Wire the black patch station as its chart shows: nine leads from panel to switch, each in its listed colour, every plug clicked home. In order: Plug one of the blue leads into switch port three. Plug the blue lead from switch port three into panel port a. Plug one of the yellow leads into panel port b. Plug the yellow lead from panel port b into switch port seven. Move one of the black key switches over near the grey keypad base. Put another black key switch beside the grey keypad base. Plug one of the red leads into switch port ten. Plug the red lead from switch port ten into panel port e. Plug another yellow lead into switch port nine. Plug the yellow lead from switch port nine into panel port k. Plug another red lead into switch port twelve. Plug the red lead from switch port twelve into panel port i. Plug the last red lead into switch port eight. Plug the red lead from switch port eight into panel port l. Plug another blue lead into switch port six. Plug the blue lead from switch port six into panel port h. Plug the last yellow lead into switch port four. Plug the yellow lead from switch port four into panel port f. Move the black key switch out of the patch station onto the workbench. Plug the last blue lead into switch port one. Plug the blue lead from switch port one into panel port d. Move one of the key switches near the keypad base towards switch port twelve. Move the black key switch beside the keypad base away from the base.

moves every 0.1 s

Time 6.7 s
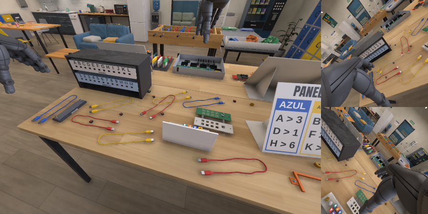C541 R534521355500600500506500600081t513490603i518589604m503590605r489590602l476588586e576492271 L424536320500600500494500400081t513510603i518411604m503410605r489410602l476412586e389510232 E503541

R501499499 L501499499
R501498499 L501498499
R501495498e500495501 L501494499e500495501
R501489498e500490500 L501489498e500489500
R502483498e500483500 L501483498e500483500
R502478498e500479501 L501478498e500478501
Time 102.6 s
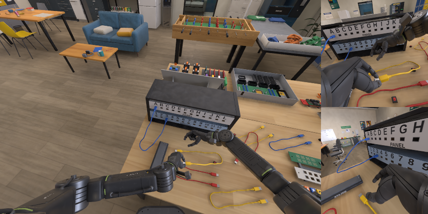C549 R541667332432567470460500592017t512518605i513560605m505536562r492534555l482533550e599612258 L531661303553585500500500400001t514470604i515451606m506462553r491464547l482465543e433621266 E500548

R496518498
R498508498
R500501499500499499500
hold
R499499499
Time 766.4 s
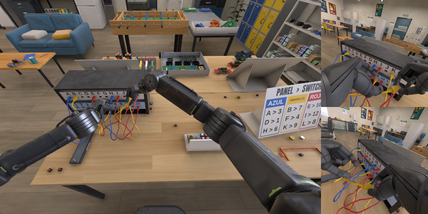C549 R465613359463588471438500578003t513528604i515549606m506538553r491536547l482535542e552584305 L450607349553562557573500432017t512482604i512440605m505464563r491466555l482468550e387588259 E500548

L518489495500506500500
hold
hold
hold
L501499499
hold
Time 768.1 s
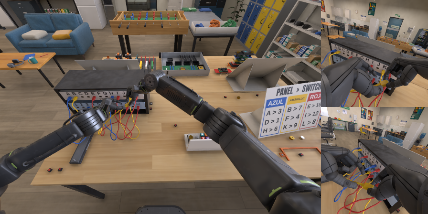C549 R465613359463588471438500578003t514528604i513549606m506538553r491536547l482535542e552584305 L457609352560560552566500425017t512482604i512440605m505464563r491466555l482468550e390591262 E500548

L514515511
L511512508
Rt500516494 L507507503
L504503500
hold
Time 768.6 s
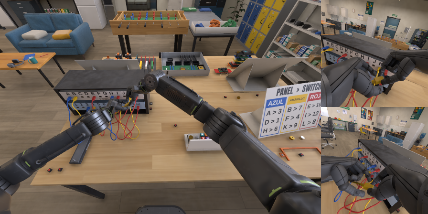C549 R465613359463588471438500578003t514528604i513549606m506538553r491536547l482535542e552584305 L461614355562560551564500423017t512482604i512440605m505464563r491466555l482468550e393595264 E500548

Lt500498500i500502500
Lt500496500i500504500
Li500504500
Lt500496500i500504500
L501499499t500497500i500505500
Lt500497500
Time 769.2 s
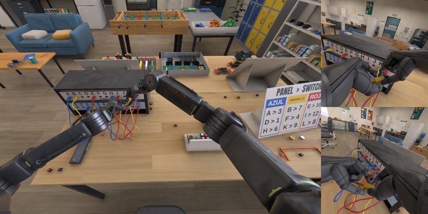C549 R465613359463588471438500578003t514528604i513549606m506538553r491536547l482535542e552584305 L461614355562560551564500423010t513477604i513445605m505464562r491466555l482468550e393595264 E500548

Lt500497500i500505500
Lt500497500i501505500
Lt500497500i501505500
Lt500497501i500500499
Lt500501500i500503499
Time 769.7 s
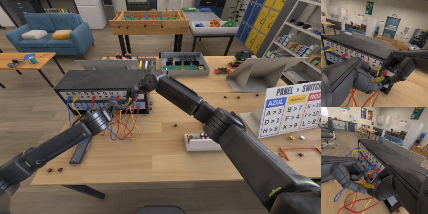C549 R465613359463588471438500578003t514528604i513549606m506538553r491536547l482535542e552584305 L461614355562560551564500423005t513474605i513449605m505464563r491466555l482468550e393595264 E500548

Rt500516494 Lt500496499i501507498m500500499
Lt501491497i502512497m500500497r500500498l500499498
Lt501488496i502513495l501500498
Lm500500497r500500497l501500498
Li502513496m500500497l501500498
Lr500500498l500500498
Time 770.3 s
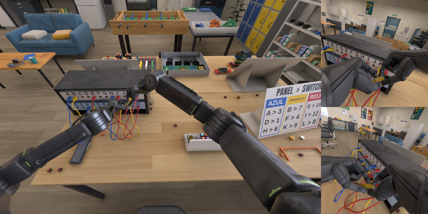C549 R465613359463588471438500578003t513528604i513549606m506538553r491536547l482535542e552585305 L461614355562560551564500423003t513473604i513451605m505463559r492466553l483467547e393595264 E500548

Lm500500497r500500498l500500498
Lr500500498l500500498
hold
Lm500500498r500500498l500499498
hold
Rt500512496i502487495
Rt500504499i501496499 Lm500499498r500499499l500499499
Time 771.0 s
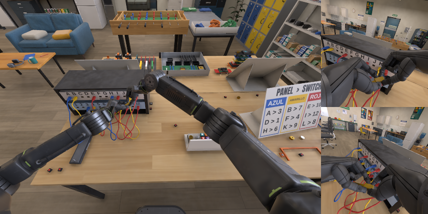C549 R465613359463588471438500578003t513527604i513549606m506538553r491536547l482535542e552585305 L461614355562560551564500423003t513473604i513451606m505463554r492467549l482466543e393595264 E500548

Rt500499500i500501500
Rt500499500
Rt500499500i500502500
Rt500499500i500503500 Lr500499499
Rt499496500i499507500m500500501r500499501l500500501
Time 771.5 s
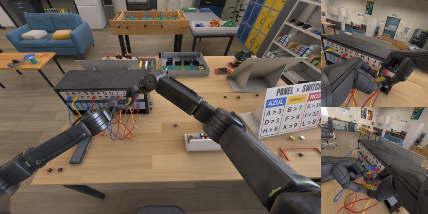C549 R465613359463588471438500578007t513524605i513551606m506538553r491536547l482535542e552584305 L461614355562560551564500423004t513473604i513451606m505462553r492466548l482465543e393595264 E500548

Rt499496500i499505500m500499504r500498503l500499503
Rt499496500m500499503r500499505l500498505
Rt500500499m500499506r500499503l500499503
Rt500502500r500500502
R503497500t500502500r500500502l501500501
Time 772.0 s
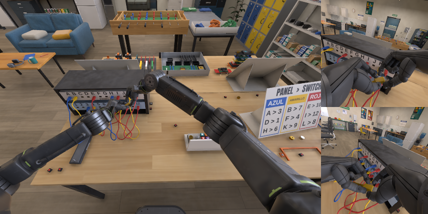C549 R465613359463588471438500578012t513521604i513556606m506536559r491534551l481533547e552584305 L461614355562559551564500423004t512473604i513452606m505462553r492465547l482465543e393595264 E500548

R504493501m500500502
R506488502m500500502r500500502
R507484503r500500502l500500501
R506487502l500500501 Le507512496
R504493501r500500502l500500501 L502499499e517527489
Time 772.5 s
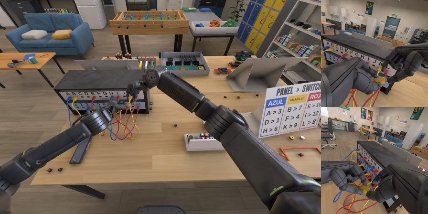C549 R466609360463588471438500578011t513522604i513556606m506536562r492534554l482533548e553582306 L461614355562560551564500423004t512473604i513451606m505462553r492465547l482465543e394595263 E500548

Rl500500501 Le527539484
Rl500500501 L501499499e534543482
Le540543481
Le546542482
Rl501500501 Le552540484
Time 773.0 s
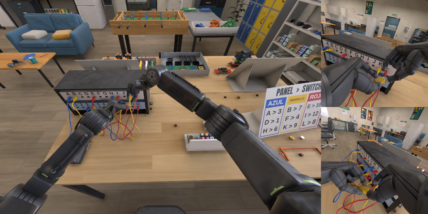C549 R467608360463588471438500578011t513522604i513556606m506536562r492534556l482533549e553582306 L461613355562560551563500423004t512473604i513452606m505462553r492465547l482465543e408613256 E500548

Le558536486
R504494500 L497500499500497500500e554528489
R508483504 L490502501499493501500e539517494
R512472508 L481503503499488502500
R515464510 L474504506498483503500
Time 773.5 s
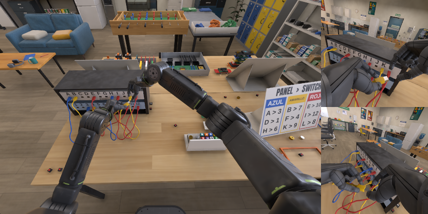C549 R468604362463588471438500578011t513522604i513556606m506536562r492534556l482533550e554580307 L457614356558560554568500427004t512473604i513452606m505462553r492465547l482465543e426624251 E500548

R514465510 L467505507497479503500
R510477505 L460505509496475503500
L455506510495472504500
L453507511495470503500e514499520
R501499499e500497501 L453507511495471503500t503488496r499499499
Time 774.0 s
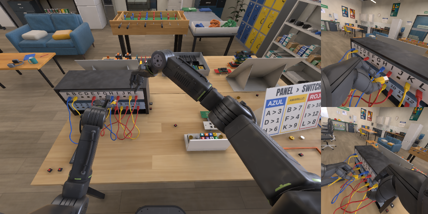C549 R472595365463588471438500578011t513522604i513556606m506536562r492534556l482533550e555575308 L439618361533567567590499456004t512473604i513452606m505462553r492465547l482465543e433625255 E500548

Re500497501 L456506511495473502500
L461505510495475502500
L467504508496478502500
L472502507496481501500
L476502506497484501500e513494520
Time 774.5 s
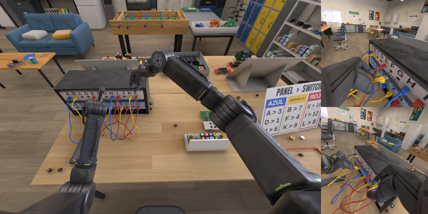C549 R472595365463588471438500578011t513522604i513556606m506536562r492534556l482533550e556575308 L421621365507572569600499491004t513473604i513451606m505462553r491464547l482465543e437623264 E500548

L482501504498488500500e515495517
L490500502e511497510
L496499500
L499499499500499501500
hold
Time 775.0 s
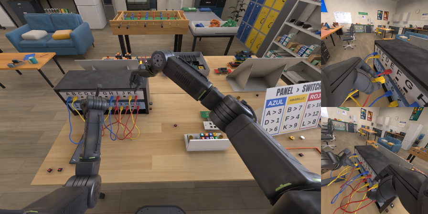C549 R472595364463588471438500578011t513522604i513556606m506536562r492534556l482533550e555575308 L415621366500573568600499501004t513473604i513451606m505462553r491464547l482465543e441622267 E500548

L501499499
Lt501489496
L501501502499500500500
L500504507498500500500
L500508512497500500500
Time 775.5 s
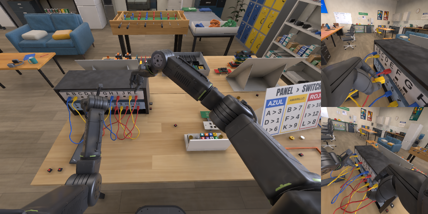C549 R472595365463588471438500578011t513522604i513556606m506536562r492534556l482533550e556575309 L415623368499574567600500502004t513473604i513452606m505462553r491464547l482465543e441621268 E500548

L500510515496500500500
L500510515496500500500
L500508513497500500500
L500506509498500500500
L500502505
